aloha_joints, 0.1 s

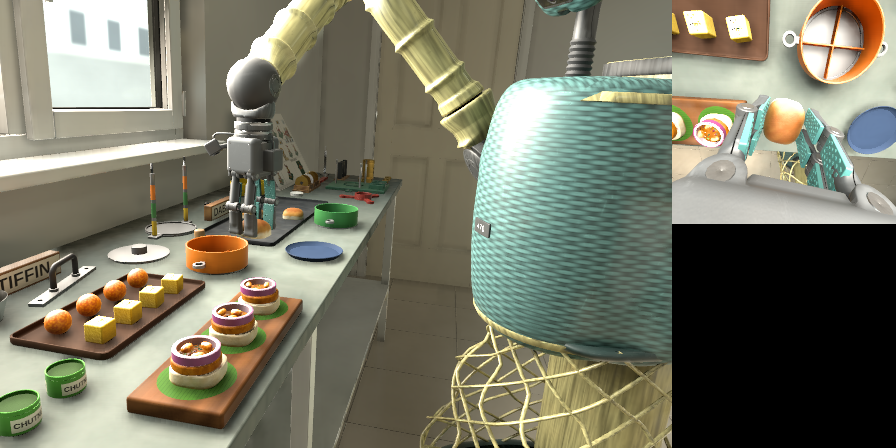R joints 143 12 40 111 140 54 91, 638 14 120, 0 -2 -100, -55 -83 1, 47. Torso joints 476. Camera 640 855 331, -17 -95 -24, -99 16 5
[2.501, 0.202, 0.705, 1.931, 2.437, 0.935, 1.580, 0.42, 0.476]

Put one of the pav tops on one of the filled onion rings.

[2.452, 0.120, 0.772, 1.877, 2.443, 0.929, 1.543, 0.40, 0.476]
